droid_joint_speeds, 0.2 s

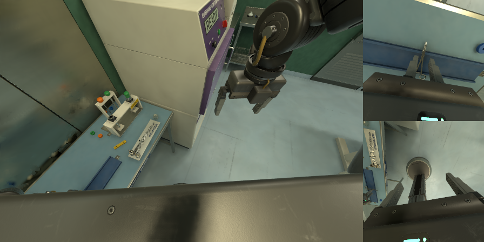R joints 128 32 -89 141 -76 36 -156, 341 -184 1337, 0 0 -100, 0 -100 0, 110. L joints 56 89 -128 132 -24 -40 -11, 128 455 940, 0 0 -100, -89 45 0, 28. Torso joints 939. Camera 121 -4 1622, 55 -3 -83, -6 -100 0

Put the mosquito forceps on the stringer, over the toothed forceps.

[-0.01, -0.01, -0.01, -0.03, -0.01, -0.01, -0.03, 0.00, -0.06, -0.11, -0.04, -0.05, 0.11, -0.04, 0.00, 0.75, -0.001]
